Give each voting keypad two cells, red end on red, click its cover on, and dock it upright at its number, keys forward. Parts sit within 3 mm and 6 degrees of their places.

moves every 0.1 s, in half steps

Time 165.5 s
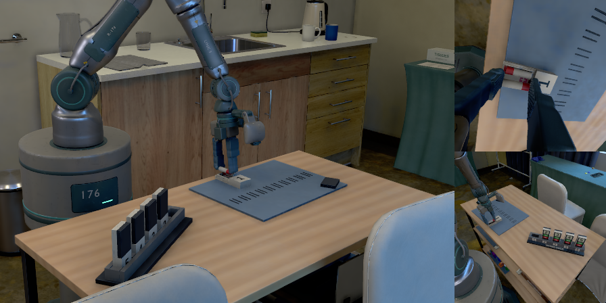C519 R508663685512598487566482427048e449519694

R498512501
R498510501
R498506501500500500504
hold
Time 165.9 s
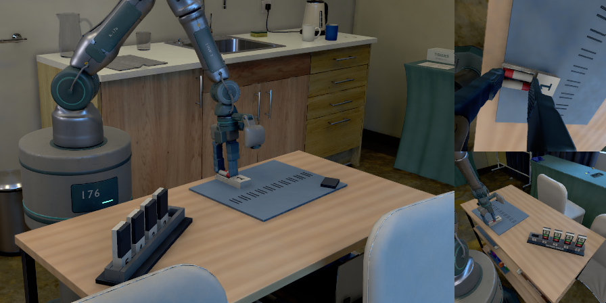C519 R508666685512598487566483427048e450520694

hold
hold
hold
hold
R497490500500500500503
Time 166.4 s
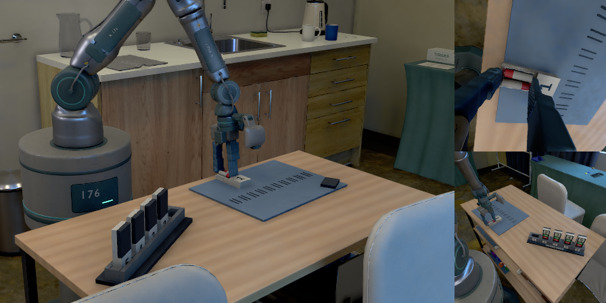C519 R508666685512598487566483427052e450520694

R498482501
R496482515505500504500
R493490530512500509500
R490498540514500512500
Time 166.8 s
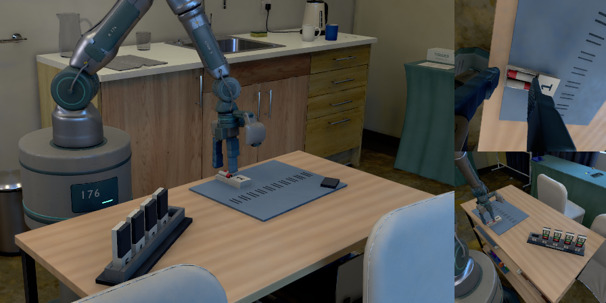C519 R508663687510599490567486427055e449519694

R492504539514500512500
R495512526509500508500
R497520510
R496526501
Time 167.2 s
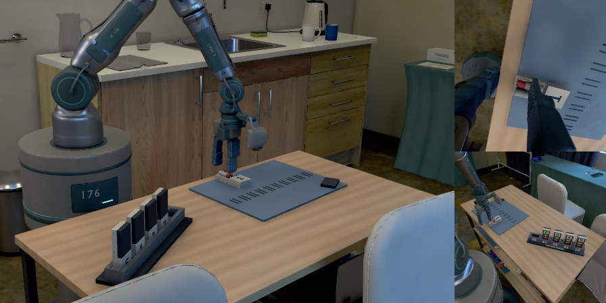C519 R507666693503600497567496426055e452522695

R496532501
R496530501
R496532501
hold
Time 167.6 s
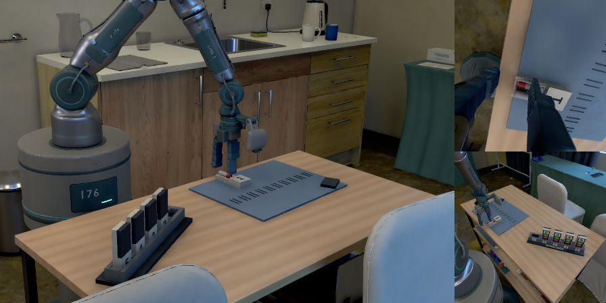C519 R507667693503600497567495426055e453523695

hold
R496520501
R496508501
R496496501
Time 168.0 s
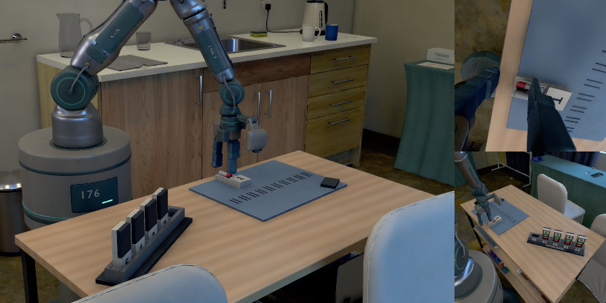C519 R507667693503600497567496426055e453522695

R496486501
R497480500
R495480496
R486486488
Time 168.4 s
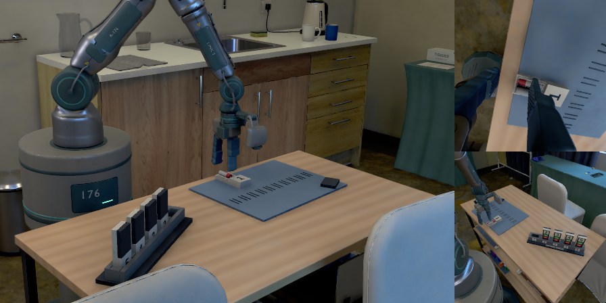C519 R506664693503600497567496426055e451521695

R476492481
R470498477
R473504480
R482512486
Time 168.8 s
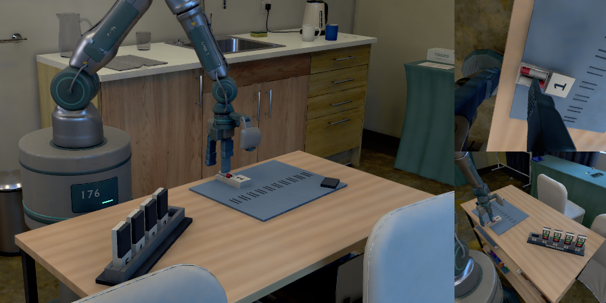C519 R501664689503600497567496426055e448519693

R491520494
R497528500
R497534502
R497530502
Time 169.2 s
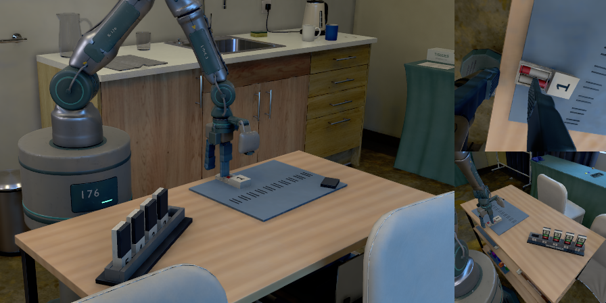C519 R501667688504600497567495426055e450520692

R497532502
hold
R496532501
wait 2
R496520501
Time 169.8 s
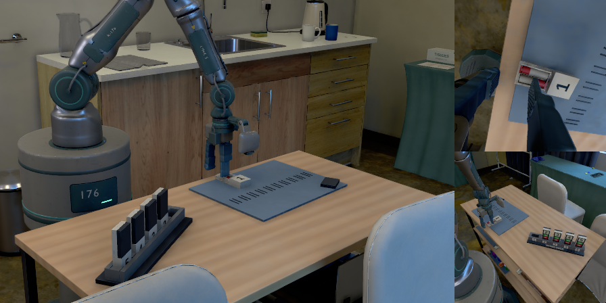C519 R501667688505600498567495426055e451520692

R496508501
R496496501
R498484501500498503500
R506476501500486500500
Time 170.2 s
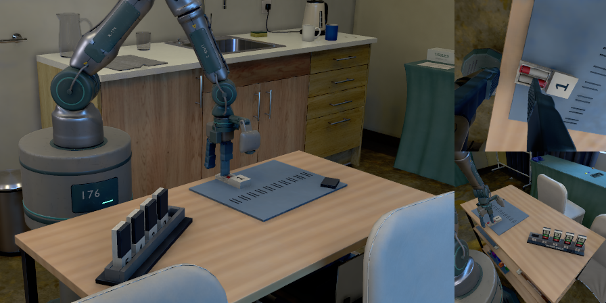C519 R501665688503600498568496427055e450520692

R518474501500470500500
R540476500500442500500
R561480502500418500500
R570486500500406497500
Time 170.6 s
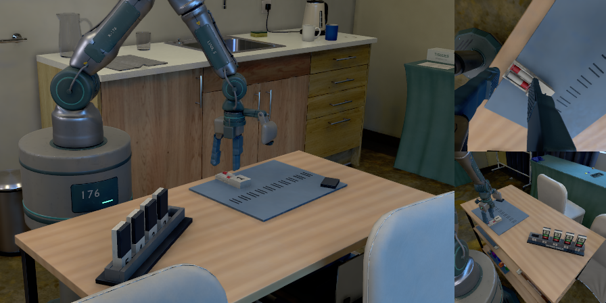C519 R511661688504600499594496465055e450520692

R571494502500404497500
R570498500500402497500
R570498500500402497500
R570498500502402499500
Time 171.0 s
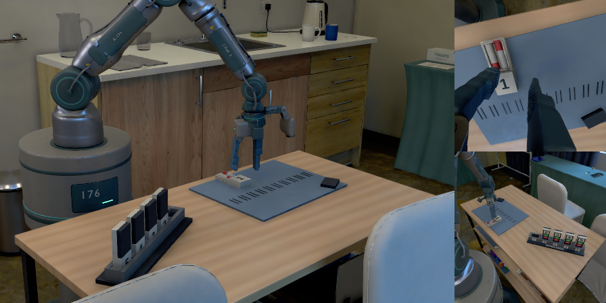C519 R524661688505600501597495525055e457526691

R570498500502402499500
R570498500503402498500
R568496501503402498500
R568496501503404498500
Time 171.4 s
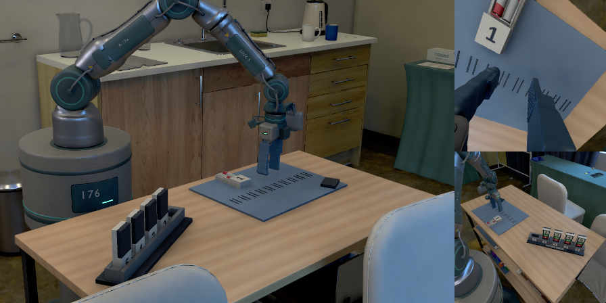C519 R541661688502600505549494587055e465534690

R570498500500404497500
R569498499500402497500
R570498500502402499500
R569496499504402499500
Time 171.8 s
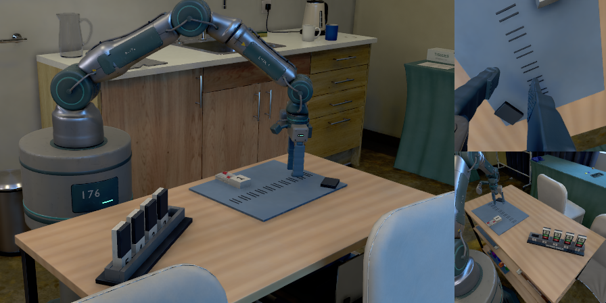C519 R554661688499600506490494599055e473546689

R569498499503402500500
R569500499502404499500
R568506501502406499500
R560510500502416499500
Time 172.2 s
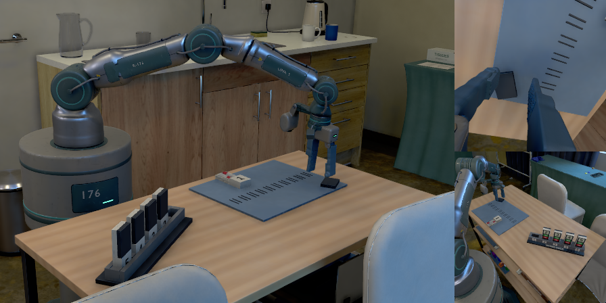C519 R571662688494600505423492564055e483565689

R547516500502432499500
R532512499502452499500
R517508500499470498500
R506504501499486498500
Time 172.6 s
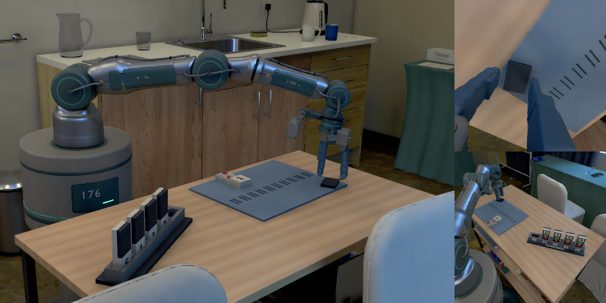C519 R577665687492600503407492537055e488584690

R500504503
hold
hold
hold
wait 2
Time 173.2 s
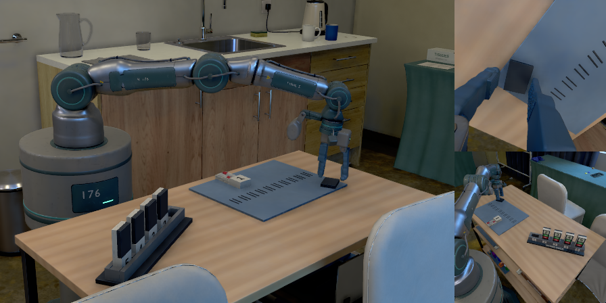C519 R577665688492600503407492536055e488586690

R493496500
hold
R493496500
hold
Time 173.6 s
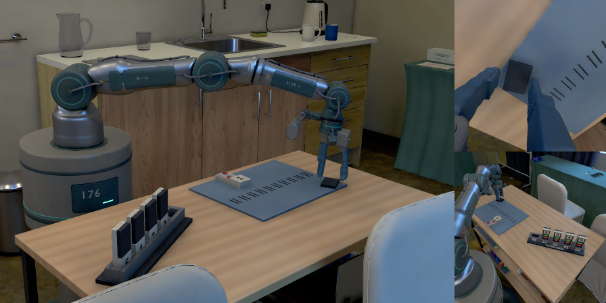C519 R577666688492600503407492537055e488585690

hold
hold
R496506501
R496516501
R494524502
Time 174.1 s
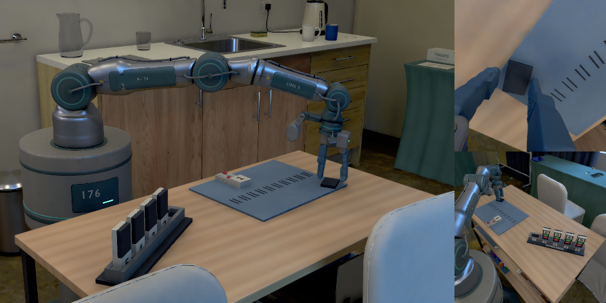C519 R577667688493600503407492537055e488586690

R493520500
R494512499
R497504500
hold
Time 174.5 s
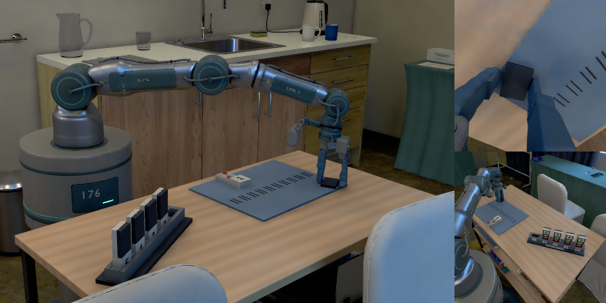C519 R577671687492600503407492537055e488588690

hold
hold
R494496502500500500485
hold
hold
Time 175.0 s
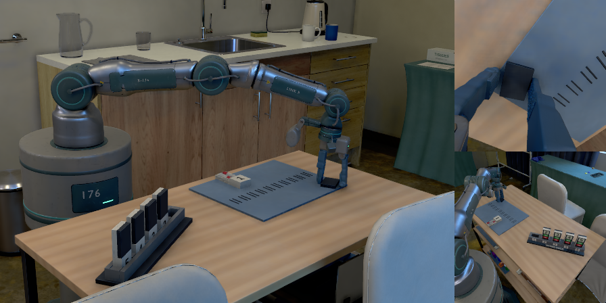C519 R577671688492600503407492537051e488588690

hold
hold
hold
R494498499500500500494
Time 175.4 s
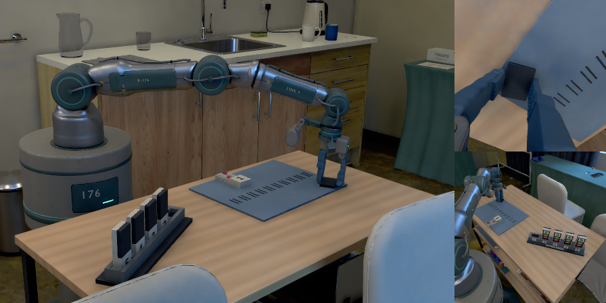C519 R577671688492600503407492537045e488588690

hold
hold
R480480500500494500500
R460464500500486500500
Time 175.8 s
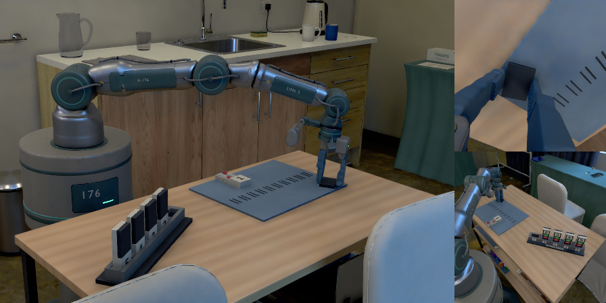C519 R576670688492600503407491535045e488585690

R434454499500476497500
R414462499500468500500
R399470498500460500500
R387484499500456503500
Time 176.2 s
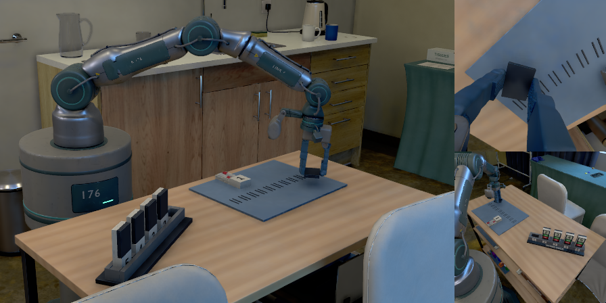C519 R561663687493600502401493514045e479556690

R380494500500452503500
R377498499500452503500
R379498498500452503500
R379498498500452503500
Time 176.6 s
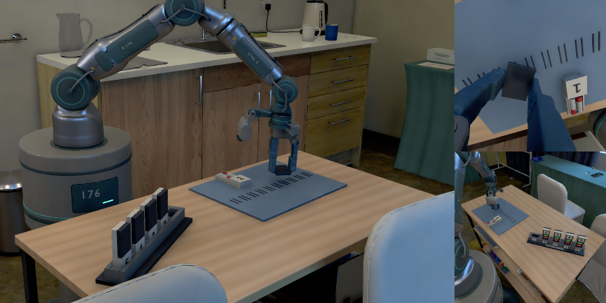C519 R536662687493600499402493480045e467537691

R379498498498450501500
R379498498498450501500
R384498499500454503500
R397498499500460503500
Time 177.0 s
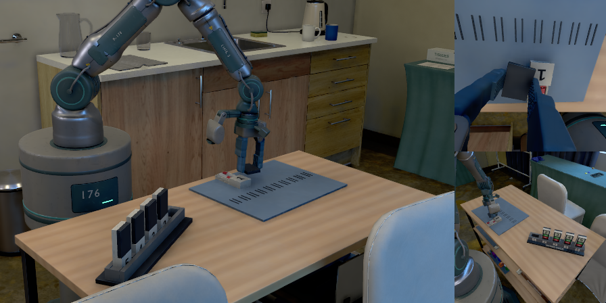C519 R515662687494600496413493450045e455524692

R417498499498466501500
R443498500498478501500
R467500500500488503500
R487504500
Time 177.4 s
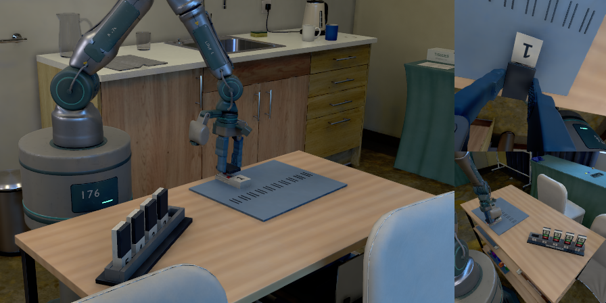C519 R500663686494600494426492433045e449520692

R496504501500498500500
R498502501
R497500500
hold
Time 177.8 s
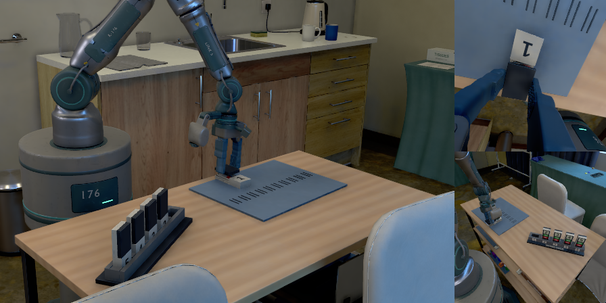C519 R499664686494600494427492432045e450520692

hold
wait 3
R501498502
hold
hold
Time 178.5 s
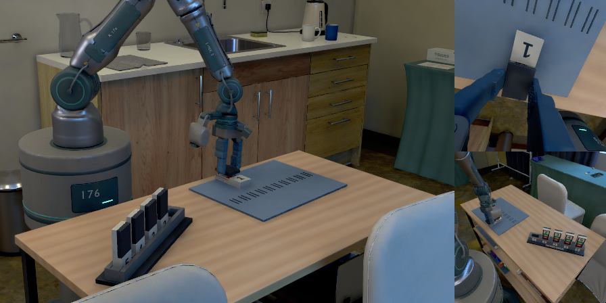C519 R500664686494600494427492432045e450520692

hold
R498502501500502500500
R498508501
R498512501
